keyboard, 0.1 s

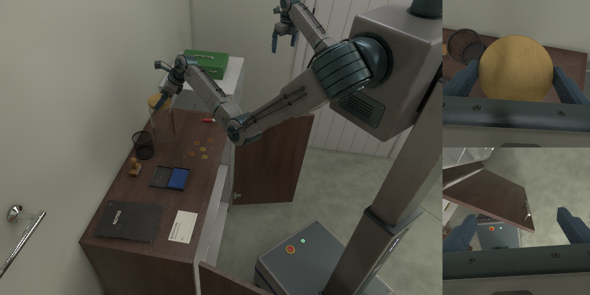R 304 704 1452, 0 100 0, 83 0 56, 110. L -250 777 1113, -58 82 6, 10 0 99, 98. Camera 1788, 0 69 73, 100 -1 0

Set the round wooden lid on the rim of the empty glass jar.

L> x10
